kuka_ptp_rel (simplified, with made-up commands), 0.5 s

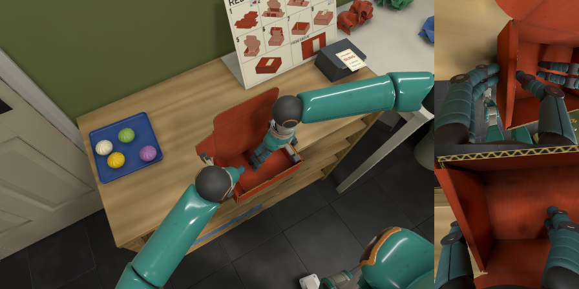R joints 93 24 -86 74 84 -76 -27, 496 12 819, 4 -3 -100, -13 99 -4, 126, tips 0 -75 146, 12 75 146, -12 74 146. L joints 46 57 -41 116 -123 74 -22, 466 176 833, 32 -25 -92, 12 -95 30, 26, tips 0 23 145, 12 -20 145, -12 -21 146. Torso joints 468. Base. Camera 217 269 1531, 46 -13 -88, -36 -93 -5

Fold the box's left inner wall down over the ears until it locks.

R: PTP_REL {A1 0.02, A2 -0.08, A3 -0.01, A4 -0.06, A5 0.00, A6 -0.03, A7 0.02}
L: PTP_REL {A1 9.55, A2 -6.77, A3 -9.02, A4 -3.72, A5 -5.64, A6 15.75, A7 3.63}
L: GRIP(7.6)
L: SET_thumb({thumb_x 0.0, thumb_y -5.0, thumb_z -0.7})
L: SET_index({index_x 0.0, index_y 6.0, index_z -0.7})
L: SET_middle({middle_x 0.0, middle_y 5.6, middle_z -0.6})
